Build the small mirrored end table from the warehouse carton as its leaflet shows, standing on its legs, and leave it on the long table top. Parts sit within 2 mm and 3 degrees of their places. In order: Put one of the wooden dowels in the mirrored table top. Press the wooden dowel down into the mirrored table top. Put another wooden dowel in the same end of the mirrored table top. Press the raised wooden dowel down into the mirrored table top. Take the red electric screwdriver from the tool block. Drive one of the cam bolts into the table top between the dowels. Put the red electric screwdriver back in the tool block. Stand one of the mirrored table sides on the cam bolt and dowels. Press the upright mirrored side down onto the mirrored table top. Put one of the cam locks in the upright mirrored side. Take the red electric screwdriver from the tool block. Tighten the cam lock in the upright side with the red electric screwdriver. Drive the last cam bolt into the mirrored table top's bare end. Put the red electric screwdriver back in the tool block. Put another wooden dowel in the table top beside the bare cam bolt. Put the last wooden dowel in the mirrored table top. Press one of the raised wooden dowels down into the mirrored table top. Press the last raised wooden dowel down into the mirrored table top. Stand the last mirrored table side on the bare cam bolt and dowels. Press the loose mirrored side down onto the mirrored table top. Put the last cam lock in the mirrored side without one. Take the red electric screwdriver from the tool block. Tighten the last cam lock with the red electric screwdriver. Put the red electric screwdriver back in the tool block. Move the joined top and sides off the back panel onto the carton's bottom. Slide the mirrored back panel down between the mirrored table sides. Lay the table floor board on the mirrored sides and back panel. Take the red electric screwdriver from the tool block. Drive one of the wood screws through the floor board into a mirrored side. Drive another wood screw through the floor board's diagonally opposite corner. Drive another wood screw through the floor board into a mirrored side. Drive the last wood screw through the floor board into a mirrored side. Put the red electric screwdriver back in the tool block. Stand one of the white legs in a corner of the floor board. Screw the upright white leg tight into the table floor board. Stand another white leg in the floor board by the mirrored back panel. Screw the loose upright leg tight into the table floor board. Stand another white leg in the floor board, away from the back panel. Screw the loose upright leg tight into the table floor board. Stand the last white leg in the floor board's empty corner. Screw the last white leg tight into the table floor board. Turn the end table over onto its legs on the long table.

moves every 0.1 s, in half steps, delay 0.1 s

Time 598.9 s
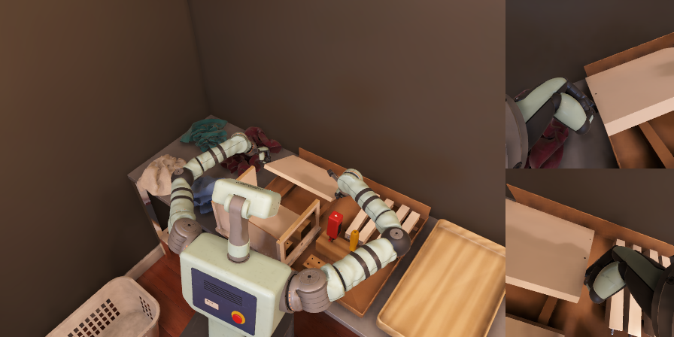C543 R555806524449586511572535560000t518537568i513550607m505536563e584761434 L487806581535589471447493415000t518463567i515461604m505463562e401773528

R487440503515496492500i503484495 L514438489504502491500i501505498
R488442505514496494500i503485494 L516442490505502494500i501505498
R491448509512498495500i502487495 L517448493503502495500
R494456513509498495500 L521452495503502495500
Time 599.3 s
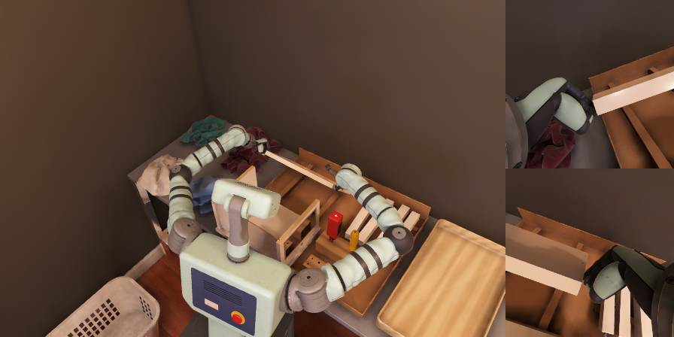C543 R555794525455588519574524563000t518537568i515540604m505536563e585756431 L488794582538589474447498415000t518463567i514459605m505463562e400768528

R498464513 L521460499
R501468516 L521466502i501506498
R503474517504498502500 L522474504
R503478517 L522478504i501505498
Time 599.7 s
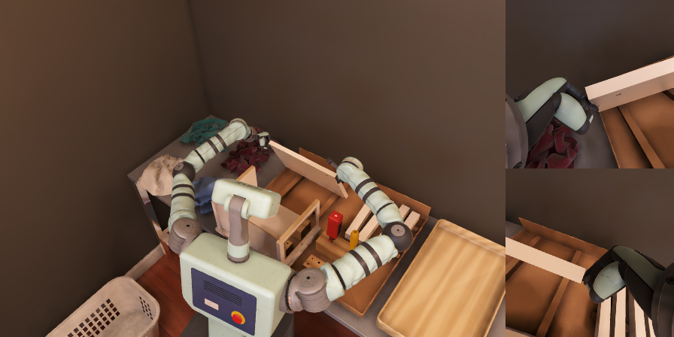C543 R558787528457588520574521564000t518537568i515539604m505536563e584753433 L491787585539588475447499415000t518463567i515461604m505463562e405765529

R501478516 L521478502
R503480513i501495498 L516478504i501504498
R505480507i501496498 L506480505i500501500
R502482505i501497498 L504482504i500498501
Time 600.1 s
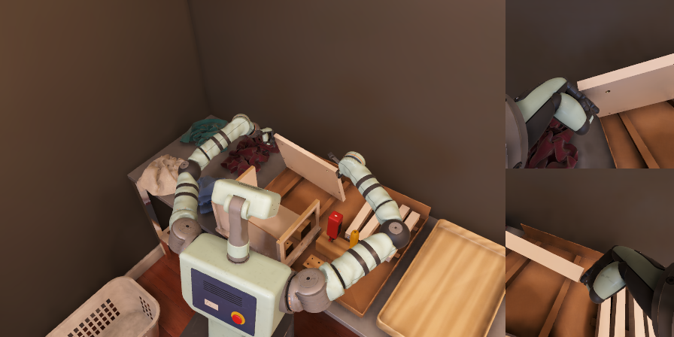C543 R559783531456588521573521565000t518537568i515535603m505536563e582752435 L494783586540588474447500415000t518464568i515465603m505463562e411763530

R501486503i501497499 L502486501500500500500
R500490500i499500500 L501490498
Ri500501500 Li499498501
Ri499502501 L499496497
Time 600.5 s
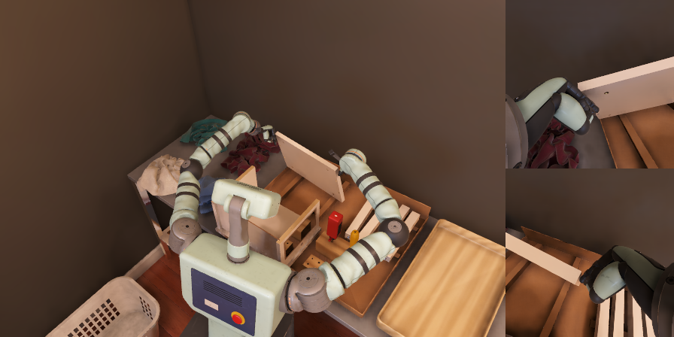C543 R559782532456587521573521565000t518537568i516533602m505536563e582752436 L495782587540588474447499415000t518463567i515462604m505463562e412762530

Ri499503501 Li499498501
Ri499505502
Li499497501
Ri499504502
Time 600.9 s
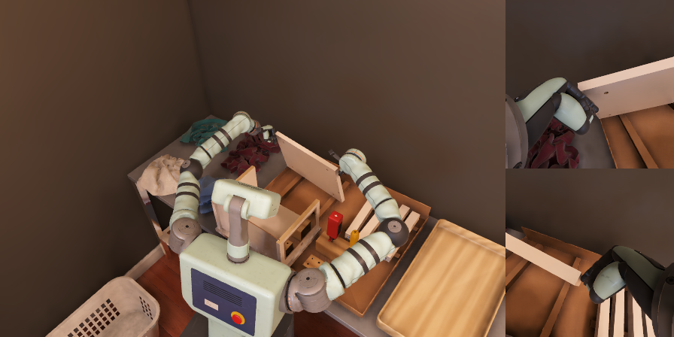C543 R559782532456587521573521565000t518537568i515537603m505536563e582752436 L495782587540588474447500415000t518463567i515461604m505463562e412762530

Ri499503501
Ri500501500
R503496495i500501500
R507494490
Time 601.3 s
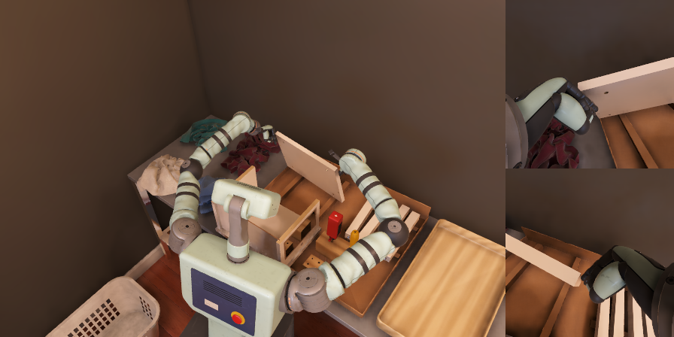C543 R559782532456588521573521565000t518537568i515539604m505536563e582752436 L495782587540588474447500415000t518463567i514459605m505463562e412762530

R513490487i500499500
R517484484
R518470482i500499500 L499496497
R516452481i500501500
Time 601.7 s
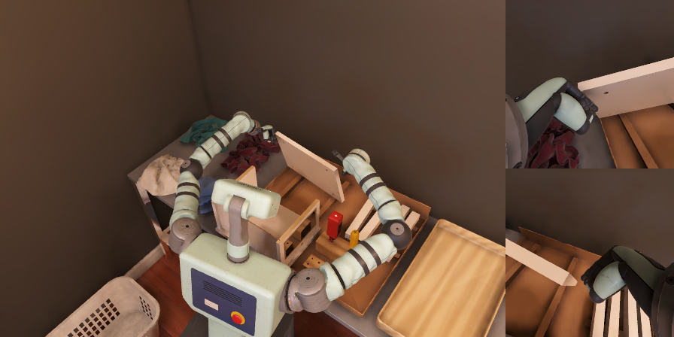C543 R563778529456587521573521565000t518537568i515539604m505536563e583750432 L495782587540588474447499415000t518463567i514459605m505463562e412762530

R512440486
R506436492
R503440495
R500450496
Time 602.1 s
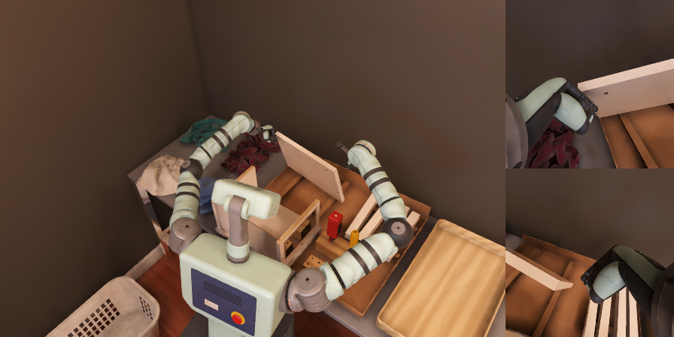C543 R565767527456587521573521565000t518537568i515538604m505536563e583746431 L495781587540588474447500415000t518463567i514459605m505463562e412762530

R499466497 Li500501500
hold
R499494497
hold
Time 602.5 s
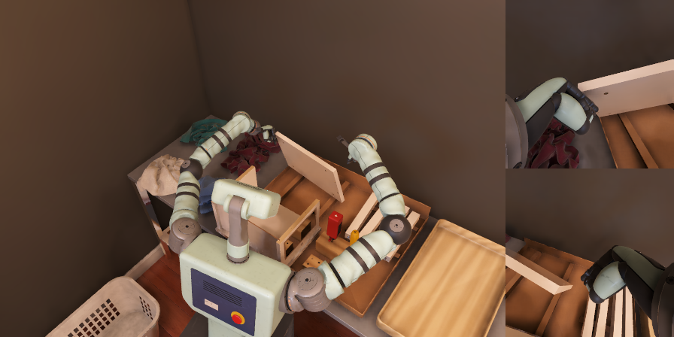C543 R565762527456587521573521565000t518537568i515538604m505536563e581743432 L495782587540588474447500415000t518463567i515460604m505463562e412762530

Li500499500
Rt500500502i499504501
Rt499499514i499514503m500501509 Li500499500
Rt497484532i500534504m499509526 Li499497501
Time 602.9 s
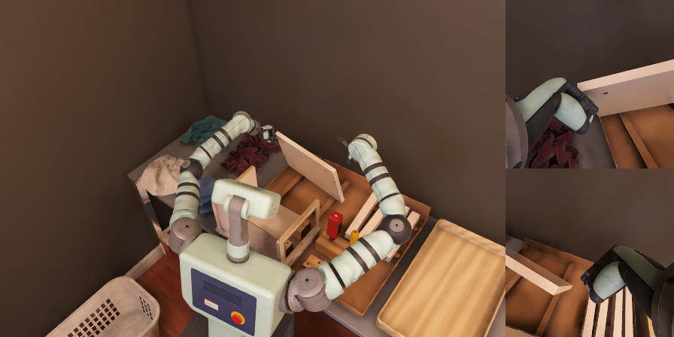C543 R565762527456587521573521565000t518537568i515539604m505536563e581743432 L495782587540588474447500415000t518463567i515461604m505463562e412762530

Rt495465535i501544501m498533539 Li499496501
Rt496456522i503536498m499550532
Rt498468507i503521497m500544516 Li499497501
Rt500482498i503512497m500521504 Li500502500
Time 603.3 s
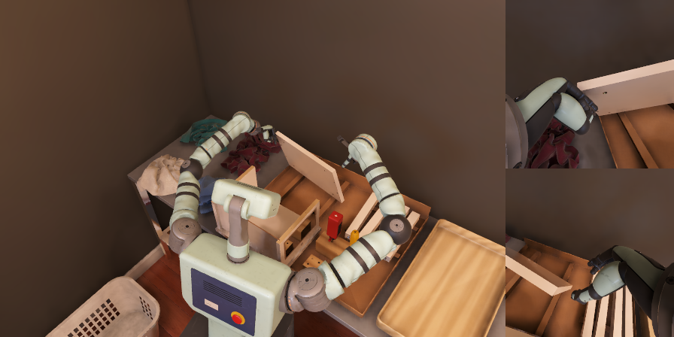C543 R565762527456587521573521565063t513501606i516580607m503573605e581743432 L495782587540588474447500415000t518463567i514458605m505463562e412762530

Rt500492498m500509499
hold
Rt500501500i500499500m500502499 Li500502499
R491496505505500498500t500510501i500493501m500494500
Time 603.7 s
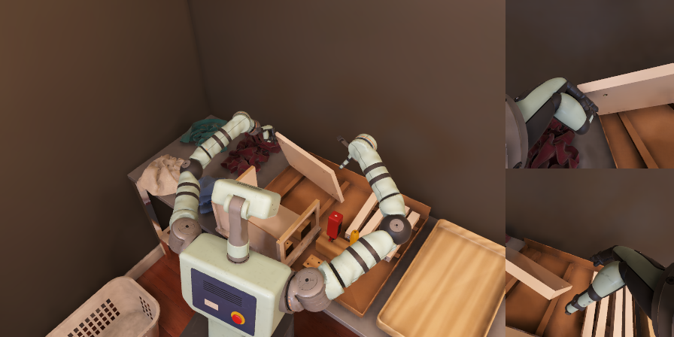C543 R565762527456588521573521565081t513490603i518589604m503588605e581743432 L495782587540588474447500415000t518463567i514460604m505463562e412762530

R478496513511500496500t500513501i500488501m500488500
R461496525517500493500t500514500i500487500m500488500 Li500501500
R444496537523500489500t500505500i500490500m500489500 Li500501500
R434494543528500489500t500505500i500496500m500495500
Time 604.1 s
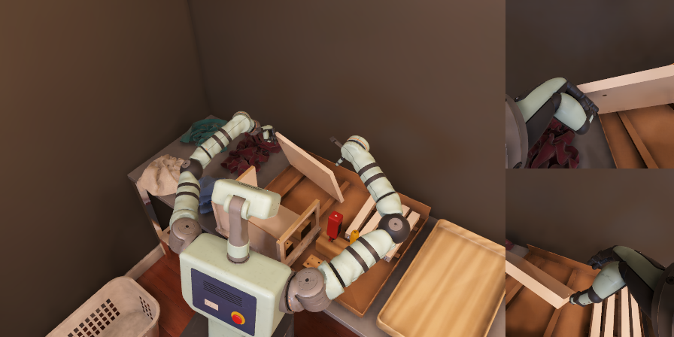C543 R559761532460587530574511566060t513504604i518575605m503577605e581743434 L495782587540588474447499415000t518463567i515462604m505463562e412762530

R431494544530500488500t500504500m500499500 Li500498501m500500501
R433496545530500488500t500511500i500495500m500499500
R433496545530498488500t500501500i500499500
R434496543529498490500m500498500 Li499498501
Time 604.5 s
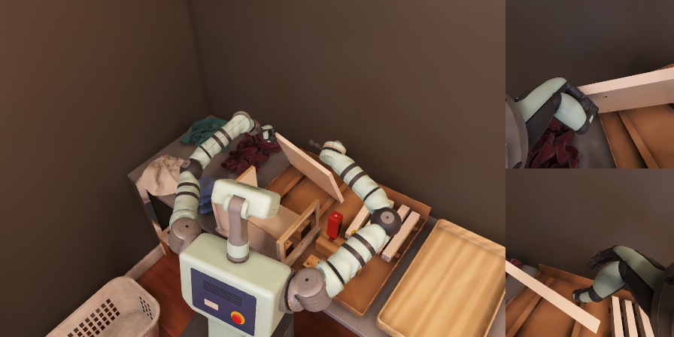C543 R542760544469581550573487567048t513511605i518570605m503573605e575746443 L495782587540588474447499415000t518463567i515461604m505463563e412762530

R439500541527500491500
R448506537521500495500e469514540
R459512533511500496500
R467518531505500498500
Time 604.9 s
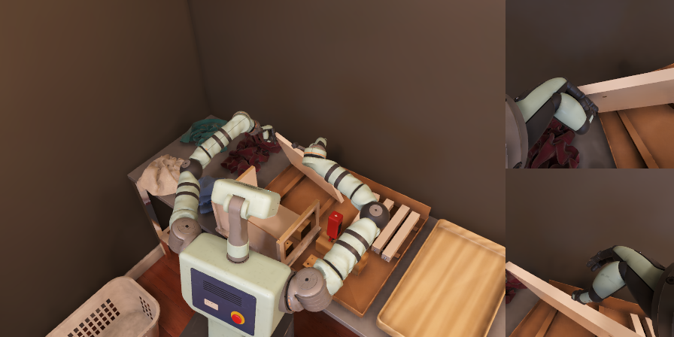C543 R531762554472574561572474564052t513508604i518572605m503572605e569748451 L495782587540588474447500415000t518463567i514460605m505463563e412762530

R472522529 Lm500501499
R479516525
R485510517
R490506506
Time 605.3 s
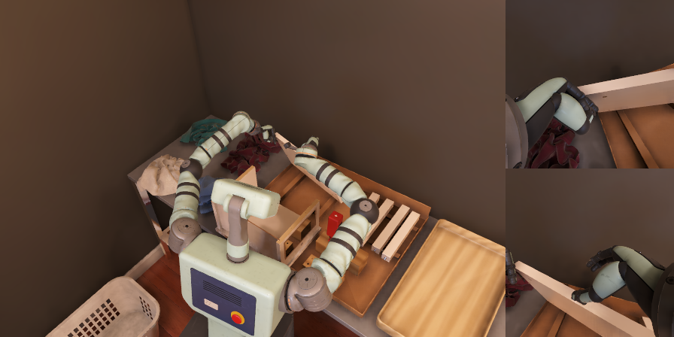C543 R526766560473574561572474564052t513508604i518572605m503572605e564751456 L494782587540588474447499415000t518463567i514460605m505464562e412762530

R496500500
hold
hold
hold
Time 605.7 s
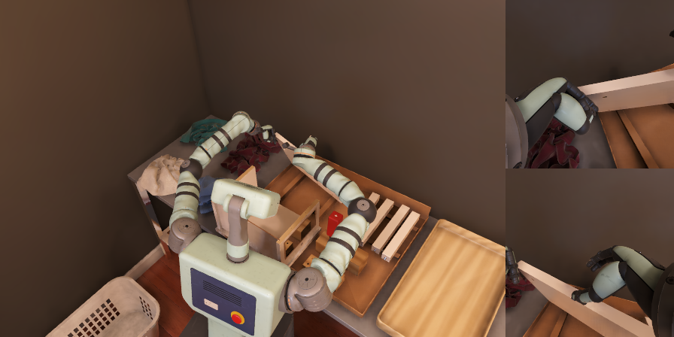C543 R525767561473574562572473564052t513508604i518572605m503572605e563752458 L494782587540588474447499415000t518463567i514460605m505464562e412762530

hold
Li499500500
R503496495 Li499500500m500499500
R504496496 Li500499500
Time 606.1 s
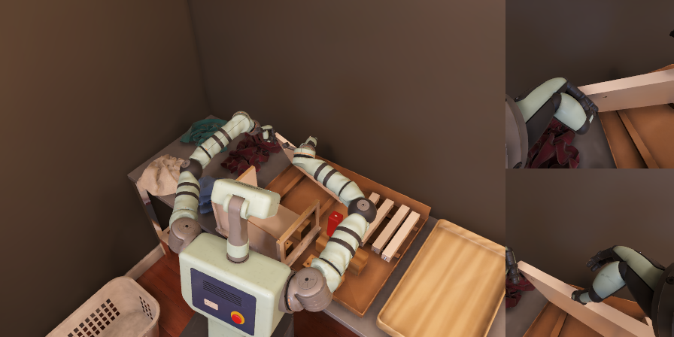C543 R525767561473574562572473564052t513508604i518572605m503572605e563752458 L494782587540588474447499415000t518463567i514460605m505464562e412762530

hold
Li500499500
Li500499501
hold
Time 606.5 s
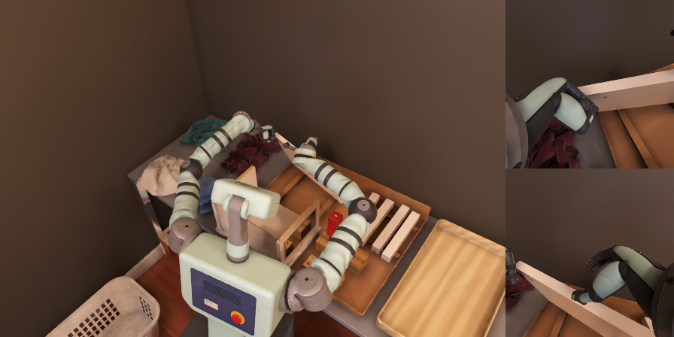C543 R525767561473574562572473564052t513508604i518572605m503572605e563752457 L494782587540588474447499415000t518463567i515461604m505463562e412762530

R493498492502504496500
R480502486506508492500 Lm500501501
R472510484511512487500
R473518487511514487500
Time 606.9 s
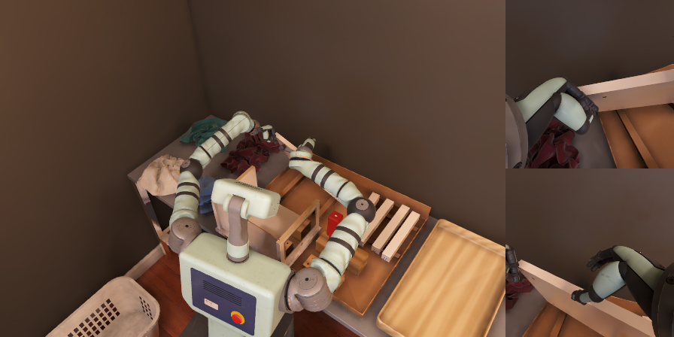C543 R523768559478573565574468560052t513508604i518572605m503572605e562752458 L494782587540588474447499415000t518463567i515460604m505463563e412762530

R486524493509510491500
R503530499e494514508 Lm499500499
R512530504e501514503
R512526504
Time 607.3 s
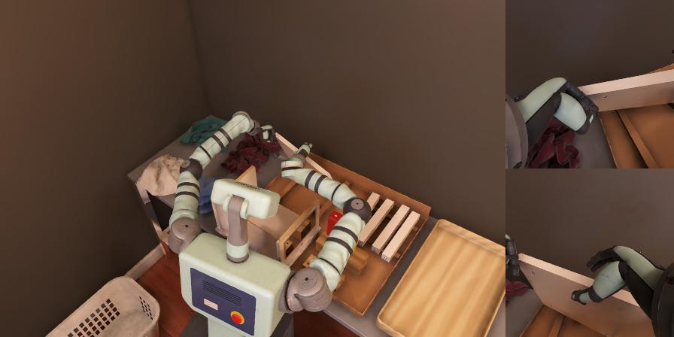C543 R521774559486570570575461554052t513508604i518572605m503572605e560754461 L494782587540588474447499415000t518463567i515460604m505464563e412762530

R508520502 Li499500500m500500499
R507514499
R505508498
hold
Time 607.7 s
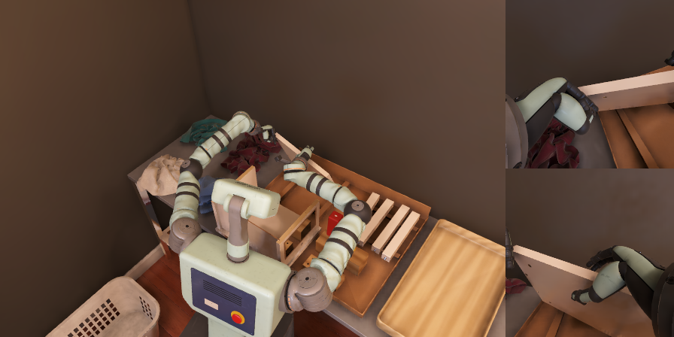C543 R522779560486570570575461554052t513508604i518572605m503572605e560758461 L494782587540588474447499415000t518463567i514460605m505463562e412763530

hold
hold
hold
Rt500503500i500497500m500497500
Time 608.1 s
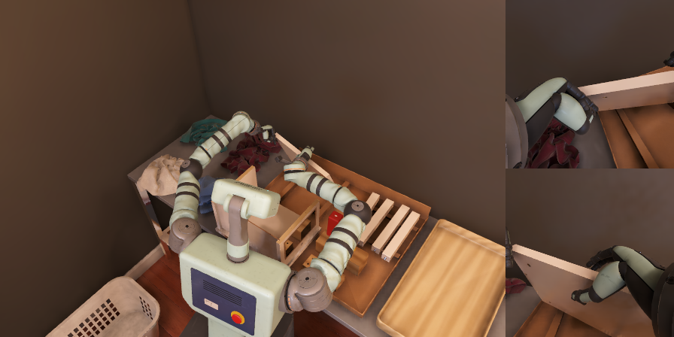C543 R522779561486570570575461554052t513508604i518572605m503572605e560758461 L494782587540588474447499415000t518463567i514460604m505463562e412763530

Rt500505500i500495500m500495500
Rm500495500
Rt500504500i500495500m500495500
Rt500504500i500495500m500495500
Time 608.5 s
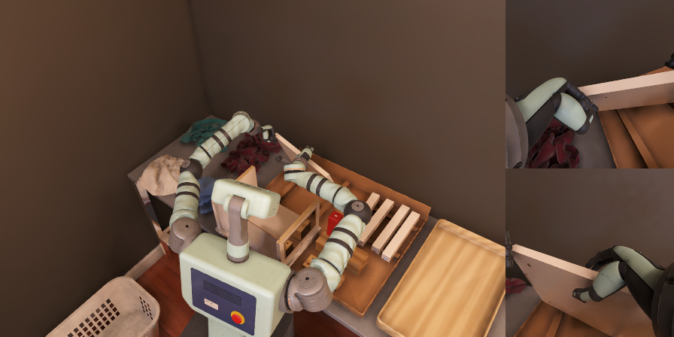C543 R522779561486570570575462554042t513512604i518567605m504567605e560758461 L494782587540588474447499415000t518463567i514460604m505463562e412763530

Rt500504500i500495500m500495500
Rt500504500i500495500m500495500 Lm500500501
Rt500504500i500495500m500495500
Rt500504500i500494500m500495500
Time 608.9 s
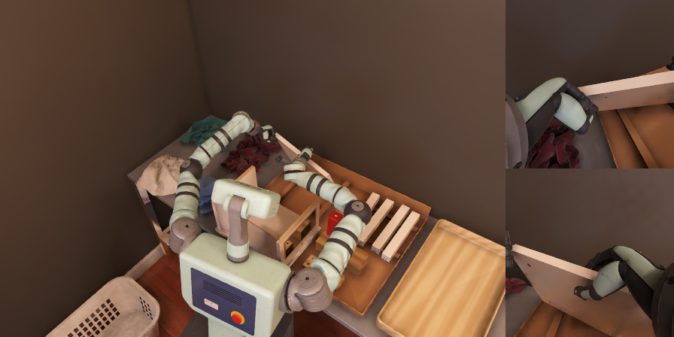C543 R522779561486570570575462554033t513516605i518561605m504561605e560758461 L494782587540588474447499415000t518463567i514460604m505463562e412763530

Rt500504500i500494500m500495500
Rt500504500i500494500m500495500
Rt499504500i500494500m500495500
Rt499505500i500494500m500495500
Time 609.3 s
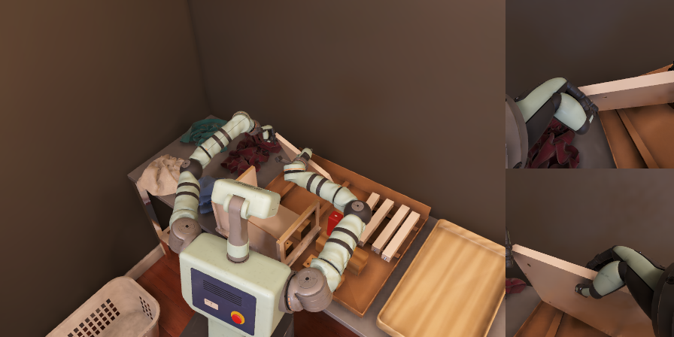C543 R522779561486570570575462554022t513520605i518554606m504555605e560758461 L494782587540588474447499415000t518463567i514460604m505463563e412763530

Rt500505500i500494500m500495500 Lm500500499
Rt500502500i500494500m500495500
Rt500500499i500499500m500495500
Rt501515496i499490496m500496498
